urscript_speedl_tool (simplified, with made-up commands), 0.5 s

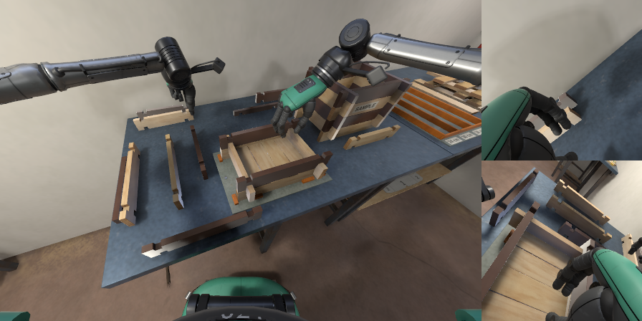R 137 292 357, 1 100 -2, -97 1 -22, 28, tips 15 25 124, 23 68 125, 6 68 126, -10 40 66, -21 39 60. L -172 311 505, -6 100 8, 29 9 -95, 28, tips 15 -25 124, 24 -68 125, 7 -68 125, -10 -41 66, -21 -39 59. Base. Head 0 41. Camera 420, 0 76 65, 100 0 0

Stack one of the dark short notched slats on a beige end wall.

right: speedl(in_tool([-0.090, 0.268, -0.011, 0.01, -0.02, -0.16]), a=5)
right: rq_move(182)
right: set_thumb([0.000, 0.000, 0.000])
right: set_index([0.000, 0.000, 0.000])
right: set_middle([0.000, 0.000, 0.000])
right: set_ring([0.000, 0.000, 0.000])
right: set_little([0.000, 0.000, 0.000])
left: speedl(in_tool([-0.160, -0.192, 0.070, 0.06, 0.05, 0.03]), a=5)
left: rq_move(181)
left: set_thumb([0.000, 0.000, 0.000])
left: set_index([0.000, 0.000, 0.000])
left: set_middle([0.000, 0.000, 0.000])
left: set_ring([0.000, 0.000, 0.000])
left: set_little([0.000, 0.000, 0.000])
set_base([0.000, 0.000, 0.000])
set_head([0.00, 0.00])
